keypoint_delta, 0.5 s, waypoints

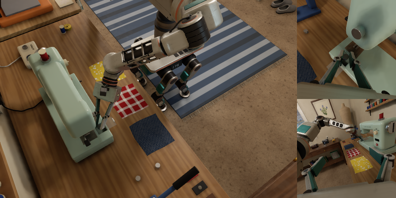R -253 746 1062, 39 12 -91, -92 10 -38, 144. L -197 912 462, -26 71 -65, -93 0 37, 19. Camera 1014, 1 84 54, 100 -2 0

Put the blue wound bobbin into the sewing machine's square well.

R500500500 L500523501507500497493500503
